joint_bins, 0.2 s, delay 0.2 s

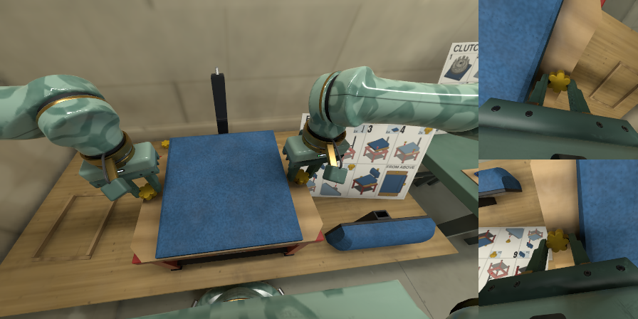R joints 99 50 -84 133 130 -116 -63, 382 -185 227, 2 -1 -100, -7 100 -1, 38. L joints 121 50 -108 132 -111 95 62, 380 185 230, 0 -1 -100, -19 98 0, 35. Torso joints 260. Base. Camera 176 -10 568, 62 -7 -78, -11 -99 0

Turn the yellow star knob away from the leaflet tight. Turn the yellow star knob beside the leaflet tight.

140 128 114 127 125 141 204 66 132 129 123 129 131 122 47 59 128 128 128 128
